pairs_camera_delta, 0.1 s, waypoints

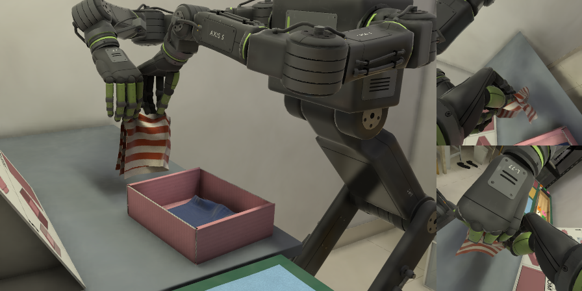R -183 -64 1024, 1 95 31, 63 24 -74, 0, tips 16 38 124, 25 49 125, 5 49 126, -12 47 122, -28 49 109. L -129 -78 1081, -14 96 26, 62 29 -73, 0, tips 13 -39 125, 22 -50 125, 5 -50 127, -12 -47 122, -27 -49 109. Base. Camera 438, 3 -95 -31

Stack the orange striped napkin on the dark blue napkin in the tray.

R: position x=+9 y=-1 z=+5 rotation rx=-0.1 ry=-0.2 rz=-0.3 thumb thumb_x=+2 thumb_y=+27 thumb_z=-12 index index_x=-6 index_y=-14 index_z=-7 middle middle_x=+1 middle_y=-8 middle_z=-4 ring ring_x=+0 ring_y=+0 ring_z=+0 little little_x=+0 little_y=+0 little_z=+0 | L: position x=+9 y=+0 z=+4 rotation rx=+0.0 ry=-0.4 rz=-0.1 thumb thumb_x=+3 thumb_y=-17 thumb_z=-6 index index_x=-2 index_y=+8 index_z=-3 middle middle_x=+0 middle_y=+7 middle_z=-4 ring ring_x=+0 ring_y=+0 ring_z=+0 little little_x=+0 little_y=-1 little_z=+0 | base forward=-1 left=+0 turn_left=+0.0
